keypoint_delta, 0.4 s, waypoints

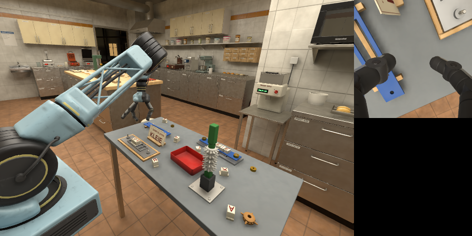R -228 405 1014, 3 97 -26, -96 -4 -26, 50, tips 0 -38 176, 30 124 158, 0 36 178, -30 125 156. Camera 1313, 1 37 93, 100 -2 0

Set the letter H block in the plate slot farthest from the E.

R582498602494505511481509571t500500500i500500499m500500500r500499501
